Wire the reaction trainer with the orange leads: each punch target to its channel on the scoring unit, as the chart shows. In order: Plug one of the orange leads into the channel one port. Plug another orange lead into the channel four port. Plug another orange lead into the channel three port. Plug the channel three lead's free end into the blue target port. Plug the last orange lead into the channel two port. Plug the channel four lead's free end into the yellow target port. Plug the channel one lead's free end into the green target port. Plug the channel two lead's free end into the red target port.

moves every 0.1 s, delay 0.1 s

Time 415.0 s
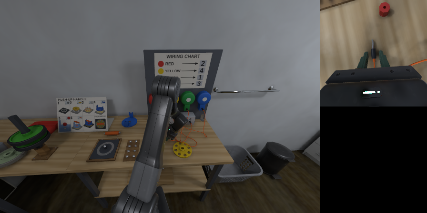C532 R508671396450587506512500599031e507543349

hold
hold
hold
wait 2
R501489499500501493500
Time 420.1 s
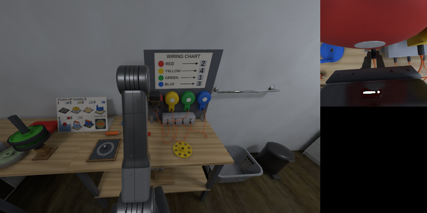C532 R491633443497587550600500506013e480531337

R500498497500500500518
R500498498
R500497499
R500498500
hold
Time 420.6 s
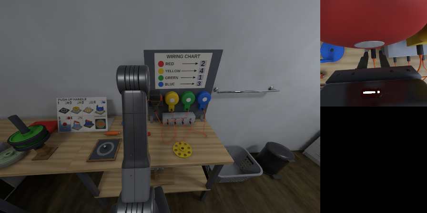C532 R491633443497587550600500506031e480531337

hold
R499499499
hold
R500498498
R500490494
R501481487
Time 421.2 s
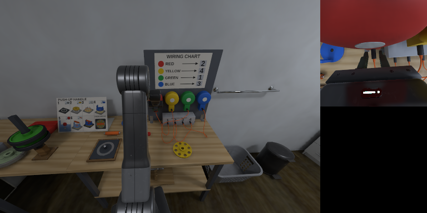C532 R491632443497587550600500506031e480530336

R506472477501500500500
R513469468503500500500
R521473461505499501500
R528480456506500501500
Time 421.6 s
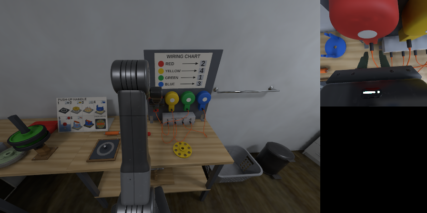C532 R495620432497585553600500506031e482522320

R531483455506500500500
R531484455506500500540
R530485457506500500540
R528487460505500500540
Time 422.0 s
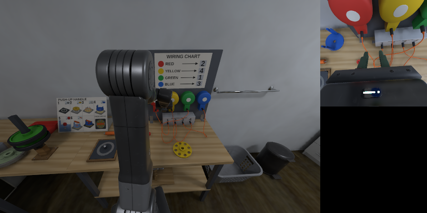C532 R509613413496579561600500506031e485517300

R523489467504500500540
R517491474504500500540
R511494483502500500540
R507497490501500500500
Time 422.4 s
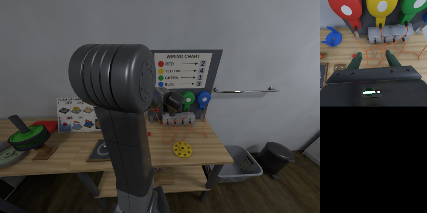C532 R519609399496575566600500507071e485515290

R503499496
hold
hold
hold
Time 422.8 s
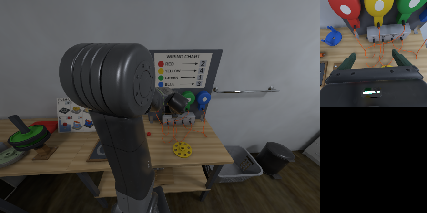C532 R520608398495574567600500507110e485515289

hold
hold
hold
hold
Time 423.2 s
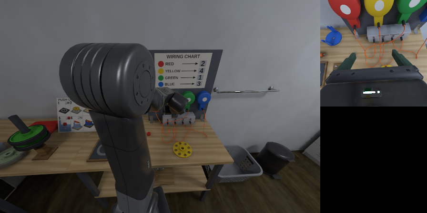C532 R520608398495574567600500507110e485515289

R500500500
hold
hold
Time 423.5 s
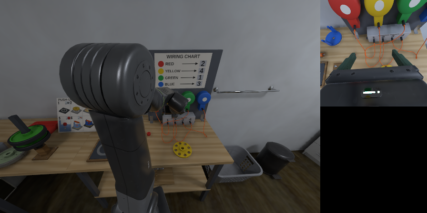C532 R520608398495574567600500507110e485515289

hold
hold
hold
hold
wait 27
done
